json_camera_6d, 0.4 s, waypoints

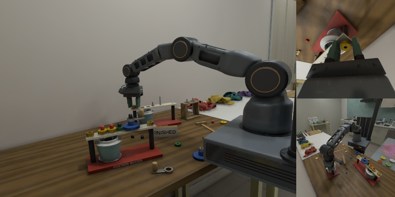R -77 36 1038, 6 98 19, -95 0 31, 35. Base. Camera 365, -6 -98 -19
{"arm": {"position": [-0.077, 0.036, 1.038], "rotation": [-0.305, 0.203, -0.930, -0.950, -0.001, 0.312], "gripper": 0.035}, "base": [0.000, 0.000, 0.000]}

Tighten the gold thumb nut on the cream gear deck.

{"arm": {"position": [-0.077, 0.036, 1.037], "rotation": [0.522, 0.133, -0.843, -0.851, 0.153, -0.503], "gripper": 0.035}, "base": [0.000, 0.000, 0.000]}
